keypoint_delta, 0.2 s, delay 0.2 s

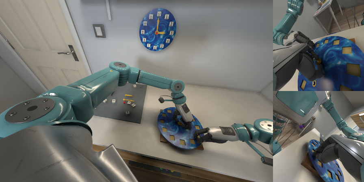R 294 457 172, -40 91 9, -89 -41 18, 0, tips 12 46 121, 23 47 125, 3 52 126. L 239 472 262, 0 100 -1, -58 1 82, 8, tips 17 -31 106, 18 -64 108, 7 -44 63. Base. Head 47 41. Camera 503, 0 66 76, 100 0 0

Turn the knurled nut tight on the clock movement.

R499503500501500499501500499t501497501i501502501m500498499 L498501497510500497490500505t502487495i503514493m500499500 B500500500
